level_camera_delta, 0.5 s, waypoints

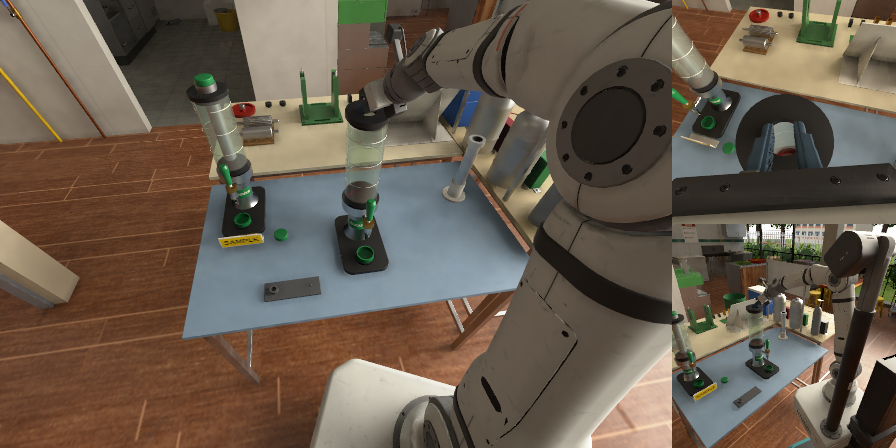R 76 321 626, -34 67 66, 88 -1 47, 21. Base. Camera 1544, 0 76 65, 100 0 0

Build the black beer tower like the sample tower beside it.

R500507498501499500512 B500500500
